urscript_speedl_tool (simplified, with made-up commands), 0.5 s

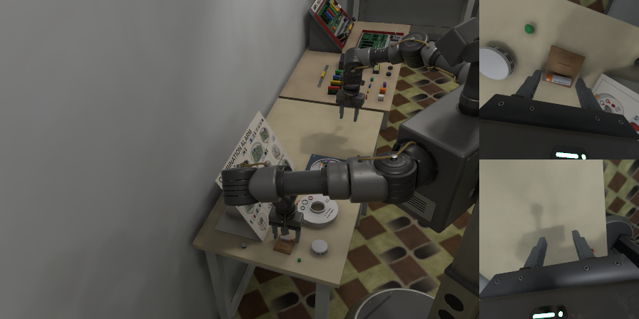R 379 1120 1546, 0 100 0, 88 0 -47, 50. L 59 1200 967, 0 100 0, -94 0 34, 68. Base. Camera 1227, -6 65 76, 100 9 0

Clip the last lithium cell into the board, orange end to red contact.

right: speedl(in_tool([0.000, 0.000, 0.000, 0.00, 0.00, 0.00]), a=5)
right: rq_move(138)
left: speedl(in_tool([0.000, 0.000, 0.000, 0.00, 0.00, 0.00]), a=5)
left: rq_move(162)
set_base([0.000, 0.000, 0.000])
